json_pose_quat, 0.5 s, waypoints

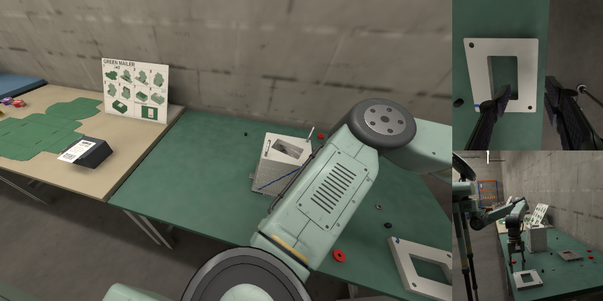R 423 -500 87, 0 -1 -100, -100 0 0, 49. Base. Camera 234 23 570, 67 20 -71, 28 -96 0
{"arm": {"position": [0.423, -0.500, 0.087], "rotation": [0.001, 0.706, -0.708, 0.003], "gripper": 0.049}, "base": [0.000, 0.000, 0.000]}

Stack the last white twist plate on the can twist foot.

{"arm": {"position": [0.424, -0.499, 0.017], "rotation": [0.000, 0.703, -0.711, 0.003]}}
